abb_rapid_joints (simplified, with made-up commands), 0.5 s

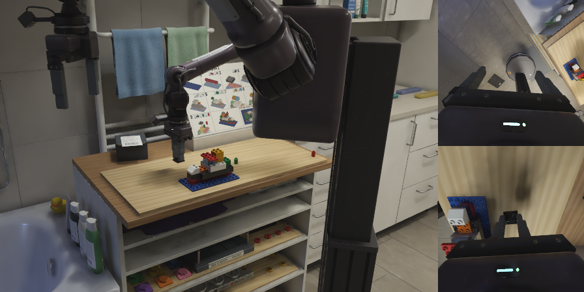R joints 75 64 -99 94 -68 -8 68, 448 -358 75, 0 0 -100, 78 -63 0, 25. L joints 150 32 -135 103 -75 45 147, 471 208 424, 0 0 -100, 0 -100 0, 110. Torso joints 847. Base. Camera 29 937 618, 19 -92 -35, -98 -21 1
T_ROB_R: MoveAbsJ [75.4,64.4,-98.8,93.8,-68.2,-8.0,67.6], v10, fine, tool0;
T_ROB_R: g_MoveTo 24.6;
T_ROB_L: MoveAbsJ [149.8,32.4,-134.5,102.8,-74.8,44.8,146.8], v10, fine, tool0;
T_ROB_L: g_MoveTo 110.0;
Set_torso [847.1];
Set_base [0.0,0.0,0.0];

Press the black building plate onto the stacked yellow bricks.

T_ROB_R: MoveAbsJ [79.5,79.4,-93.6,117.2,-78.4,-8.0,79.3], v300, fine, tool0;
T_ROB_R: g_MoveTo 0.0;
T_ROB_L: MoveAbsJ [149.7,32.3,-134.5,102.7,-74.8,44.8,146.7], v10, fine, tool0;
